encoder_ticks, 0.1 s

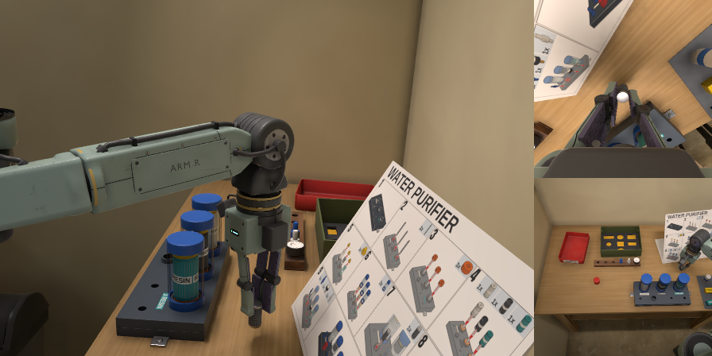R joints 80 100 -82 104 102 -95 85, 659 -218 69, 0 0 -100, -86 -50 0, 18. Torso joints 608. Base. Camera 530 -863 459, 20 94 -29, 98 -20 4
2960,3190,1115,3236,3211,968,3020,18,608,0,0,2048

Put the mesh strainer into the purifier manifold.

2953,3226,1172,3209,3257,917,3007,10,608,0,0,2048
